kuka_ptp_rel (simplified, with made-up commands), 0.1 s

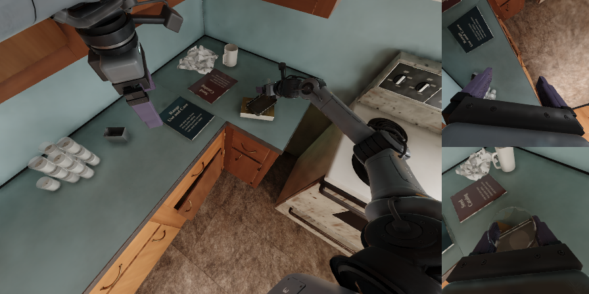R joints 27 60 -21 75 -34 -25 -106, 654 -596 138, 76 -18 -63, -23 -97 0, 69. L joints 145 -11 -128 65 -67 68 -122, 504 -51 473, 2 -4 -100, -96 27 -3, 94. Torso joints 764. Base. Camera 215 -36 730, 41 -27 -87, -55 -84 0

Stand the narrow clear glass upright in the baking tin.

R: PTP_REL {A1 0.69, A2 -0.25, A3 -0.17, A4 -1.01, A5 -0.04, A6 -0.07, A7 -0.33}
R: GRIP(59.3)
